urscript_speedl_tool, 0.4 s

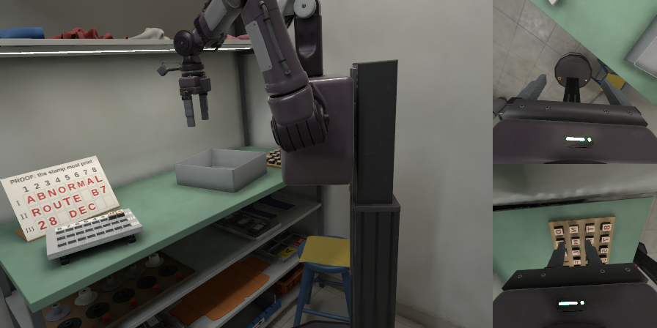R 200 326 1765, 1 100 0, 73 -1 -68, 38. L -151 126 960, 0 100 0, 20 0 98, 110. Base. Camera 469, -2 27 96, 100 8 0

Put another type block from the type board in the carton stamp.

speedl(in_tool([-0.002, -0.002, 0.066, 0.00, 0.00, 0.00]), a=5) # right
rq_move(168) # right
speedl(in_tool([0.000, -0.001, 0.000, 0.00, 0.00, 0.00]), a=5) # left
rq_move(0) # left
set_base([0.000, 0.000, 0.000])
